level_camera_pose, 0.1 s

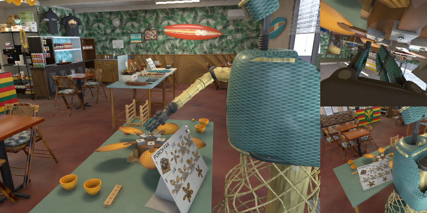R -82 565 1467, -69 41 -60, 65 -1 -76, 24. Base. Camera 1491, -1 27 96, 100 2 0
R479641617431541440565499424024 B500500500

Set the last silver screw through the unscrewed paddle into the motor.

R479642617431541440565500424024
